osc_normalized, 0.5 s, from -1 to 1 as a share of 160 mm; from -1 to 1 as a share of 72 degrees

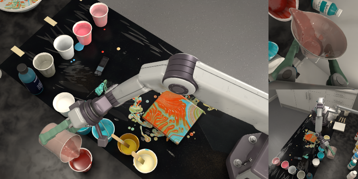R 539 328 157, 42 77 -48, 9 49 87, 75. Camera 219 381 954, 26 -34 -90, -80 -61 0

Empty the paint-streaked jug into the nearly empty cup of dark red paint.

[0.130, -0.056, -0.098, -0.001, 0.284, -0.089, -0.46]
